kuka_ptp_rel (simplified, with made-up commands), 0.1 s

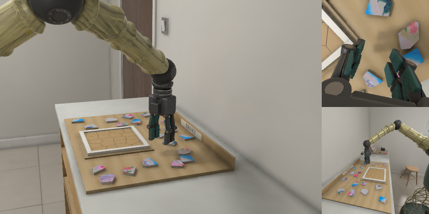R joints 129 32 35 97 -56 -59 4, 789 -233 878, 0 1 -100, 57 -82 -1, 51. Torso joints 531. Camera 365 -1326 1342, 34 89 -29, 94 -35 2

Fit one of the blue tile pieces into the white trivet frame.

PTP_REL {A1 -1.24, A2 1.07, A3 1.18, A4 -1.88, A5 -0.67, A6 -1.85, A7 -8.87}
